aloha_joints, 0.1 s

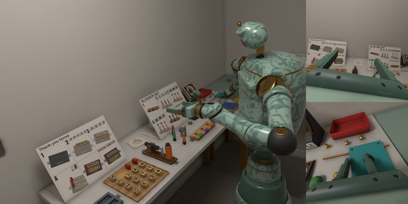R joints 16 81 -119 49 -56 -64 61, 134 -822 18, 68 -45 -58, -55 -84 1, 42. L joints 44 78 -46 138 17 -24 -111, 466 193 374, 79 -60 -7, -61 -79 -11, 110. Torso joints 411. Base. Camera 393 1269 837, 16 -92 -37, -98 -12 -12
[0.770, 1.354, -0.808, 2.411, 0.291, -0.414, -1.945, 1.00, 0.271, 1.420, -2.077, 0.855, -0.983, -1.123, 1.072, 0.38, 0.411, 0.000, 0.000, 0.000]

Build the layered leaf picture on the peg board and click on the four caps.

[0.771, 1.354, -0.808, 2.411, 0.291, -0.414, -1.945, 1.00, 0.280, 1.436, -2.075, 0.873, -0.993, -1.120, 1.066, 0.36, 0.411, 0.000, 0.000, 0.000]
